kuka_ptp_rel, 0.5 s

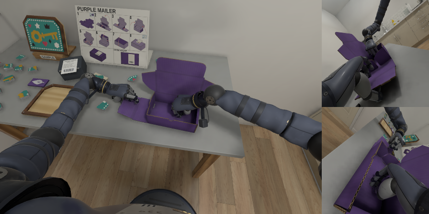R joints 61 29 -84 92 73 -45 -30, 509 0 15, 17 -1 -98, 7 100 0, 0, tips 12 41 121, 23 43 122, 6 51 124, -10 42 60, -21 40 54. L joints 31 32 -17 59 105 -92 -95, 518 229 21, -1 -54 -84, 1 84 -54, 30, tips 16 -16 107, 16 -77 107, 6 -44 74, -10 -40 66, -22 -39 60. Torso joints 701. Base. Camera 120 14 602, 58 11 -81, 19 -98 0

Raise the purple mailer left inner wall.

R: PTP_REL {A1 0.05, A2 0.06, A3 0.03, A4 0.10, A5 0.02, A6 -0.06, A7 0.05}
L: PTP_REL {A1 -1.10, A2 1.23, A3 1.17, A4 10.05, A5 4.74, A6 2.26, A7 9.16}
L: GRIP(29.0)
